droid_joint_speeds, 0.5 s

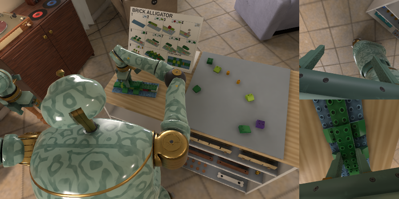R joints 107 9 -82 77 -138 119 128, 605 -9 45, 1 -1 -100, -98 19 -1, 30. L joints 55 126 -9 140 162 -101 65, 333 353 197, 0 0 -100, 0 -100 0, 110. Torso joints 104. Base. Camera -64 -246 857, 56 12 -82, 5 -99 -11

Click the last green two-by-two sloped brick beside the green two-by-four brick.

[0.04, 0.00, 0.00, 0.02, 0.01, 0.03, 0.00, 0.63, 0.02, 0.00, -0.01, 0.01, 0.00, 0.00, 0.00, 0.00, 0.002, 0.000, 0.000, 0.000]
